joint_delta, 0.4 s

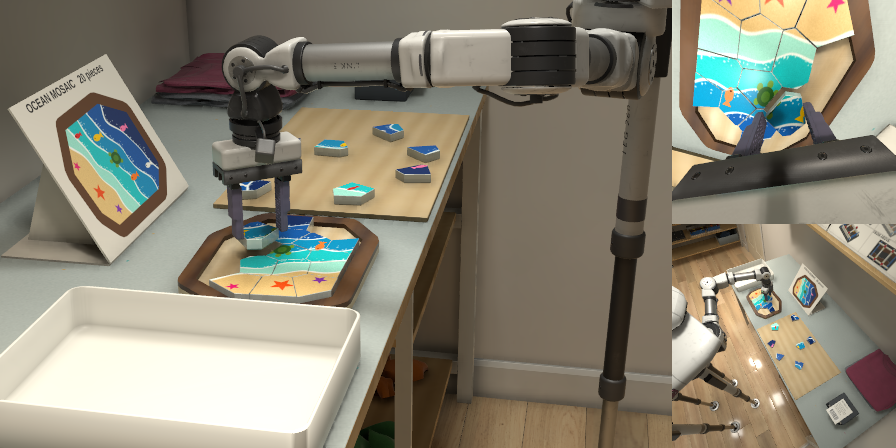R joints -56 104 96 89 76 84 -136, 790 112 61, 0 0 -100, 97 24 0, 53. Torso joints 550. Base. Camera 939 1526 626, -16 -91 -37, -98 18 -2

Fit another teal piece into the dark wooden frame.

R502496502496499500503494 B500500500
